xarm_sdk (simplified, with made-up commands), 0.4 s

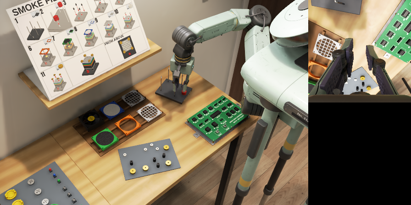R 514 123 162, 1 -1 -100, -85 -52 0, 23. Base. Camera -254 884 1164, 54 -44 -71, -62 -78 1
arm.set_servo_cartesian([514.4, 123.0, 161.8, -179.9, -0.6, -58.7])
arm.set_gripper_position(162)
base.move(0.0, 0.0, 0.0)

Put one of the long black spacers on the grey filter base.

arm.set_servo_cartesian([461.8, 198.1, 145.9, -180.3, 0.2, -51.8])
base.move(-0.1, 0.0, 0.0)
